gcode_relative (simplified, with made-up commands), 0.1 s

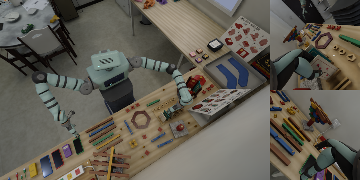R 315 -459 954, 0 0 -100, 100 0 0, 81, tips 13 -10 103, 18 89 104, 3 90 105. L 561 296 910, 0 0 -100, 0 100 0, 20, tips 13 -24 104, 17 -56 105, 4 -56 105. Base. Camera 737 -109 2052, -40 19 -90, 50 86 -4

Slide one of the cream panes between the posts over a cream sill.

T2 G91 G1 X0.0 Y0.0 Z0.0 A0.0 B0.0 C0.0 S17.3
T2 M100 (thumb) -0.1 -1.2 0.0
T2 M100 (index) 0.0 3.1 0.0
T2 M100 (middle) 0.0 2.1 0.0
